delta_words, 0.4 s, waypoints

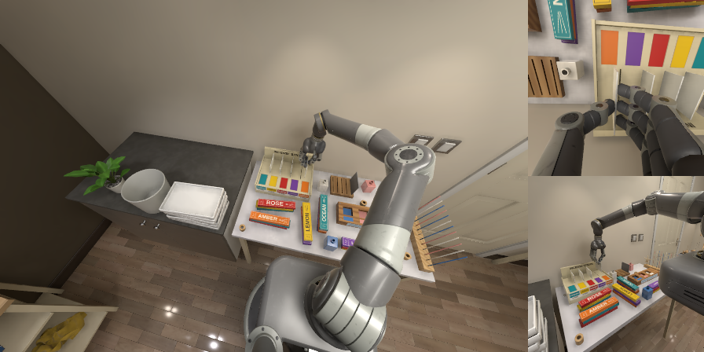R 252 753 683, -5 100 5, -97 -6 22, 0, tips 0 -12 175, 30 9 178, 0 10 177, -30 9 178. Base. Camera 950, 0 79 61, 100 0 0

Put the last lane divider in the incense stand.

R left 18 down 26 away 17 tipaway 0 open 1t500510496i500493497m500497499r500495497 B500500500
